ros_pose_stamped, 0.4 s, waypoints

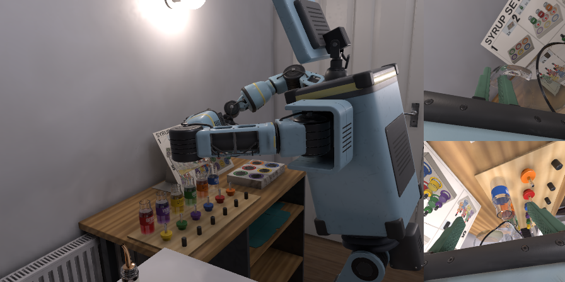R 564 -34 1020, 4 50 -87, -100 9 0, 110. L 628 128 1134, 94 -7 -33, -33 -41 -85, 15. Base. Camera -330 1117 1470, 61 -75 -26, -79 -62 -5
right_pose: {position: {x: 0.5642, y: -0.0338, z: 1.0204}, orientation: {x: -0.652, y: 0.713, z: 0.176, w: 0.190}}
right_gripper: {position: 0.1100}
left_pose: {position: {x: 0.6281, y: 0.1276, z: 1.1342}, orientation: {x: -0.674, y: 0.461, z: -0.499, w: 0.290}}
left_gripper: {position: 0.0145}
base: {forward: 0.0000, left: 0.0000, turn_left: 0.000}

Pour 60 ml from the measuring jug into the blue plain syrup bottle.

right_pose: {position: {x: 0.5637, y: -0.0339, z: 1.0206}, orientation: {x: -0.655, y: 0.710, z: 0.176, w: 0.189}}
left_pose: {position: {x: 0.6229, y: 0.1189, z: 1.1428}, orientation: {x: -0.656, y: 0.464, z: -0.501, w: 0.322}}
left_gripper: {position: 0.0000}
base: {forward: -0.0004, left: -0.0005, turn_left: 0.000}
